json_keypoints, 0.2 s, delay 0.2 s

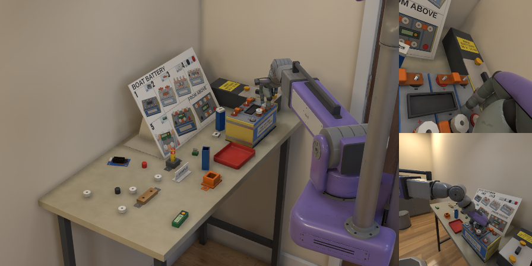R 479 -525 130, 0 0 -100, 63 -78 0, 11, tips 12 25 121, 17 70 123, 7 33 74, -8 29 67, -17 31 58. Base. Camera -220 1504 1245, 37 -78 -50, -90 -44 0
{"arm": {"points": [478.9, -524.4, 249.6, 469.2, -512.6, 129.5, 489.0, -537.0, 129.6], "thumb": [12.5, 25.0, 121.2], "index": [17.1, 70.1, 122.9], "middle": [6.6, 32.8, 74.0], "ring": [-8.1, 28.8, 67.3], "little": [-17.3, 31.1, 58.3]}, "base": [0.0, 0.0, 0.000]}

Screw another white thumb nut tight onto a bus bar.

{"arm": {"points": [479.0, -524.5, 269.4, 468.7, -511.9, 149.3, 489.6, -537.7, 149.4], "thumb": [15.0, 24.5, 122.4], "index": [15.1, 70.1, 122.9], "middle": [6.7, 35.1, 84.8], "ring": [-8.6, 31.4, 77.6], "little": [-17.4, 32.4, 70.0]}, "base": [-0.1, 0.2, 0.000]}
